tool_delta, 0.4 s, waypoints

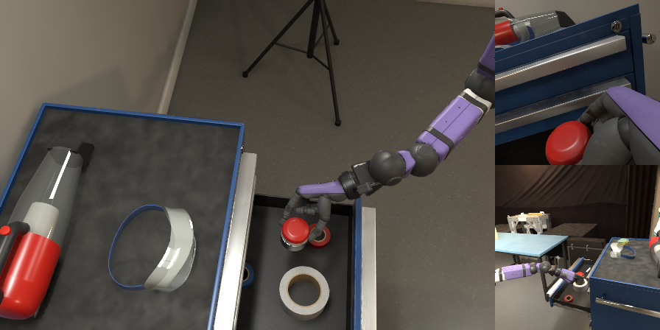R 110 1008 470, -43 57 -70, -86 -1 52, 31, tips 15 10 123, 16 80 123, 7 32 70, -8 29 64, -17 31 56. Camera 1848, 0 85 53, 100 0 0

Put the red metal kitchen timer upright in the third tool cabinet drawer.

R433515555500500500485t503530493i503468494m500500500r500500499l501500501
